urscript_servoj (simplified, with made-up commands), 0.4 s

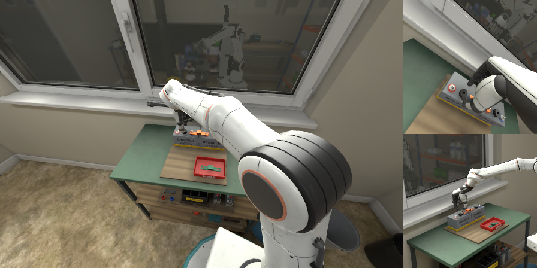R joints -55 19 85 -45 58 37, 502 518 158, -1 -1 -100, 96 29 -1, 22, tips 22 36 176, 22 97 178, 9 62 105, -14 57 94, -30 56 85. Torso joints 353. Camera 16 193 644, 66 30 -69, 41 -91 0
servoj([-0.9596, 0.3358, 1.4822, -0.7797, 1.0119, 0.6400])
rq_move(214)
set_thumb([0.022, 0.036, 0.176])
set_index([0.022, 0.097, 0.178])
set_middle([0.009, 0.062, 0.105])
set_ring([-0.014, 0.057, 0.094])
set_little([-0.030, 0.056, 0.085])
set_torso([0.353])

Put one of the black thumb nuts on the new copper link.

servoj([-0.9572, 0.3299, 1.4985, -0.7706, 0.9846, 0.6479])
set_index([0.021, 0.097, 0.177])
set_middle([0.009, 0.063, 0.105])
set_little([-0.030, 0.056, 0.084])
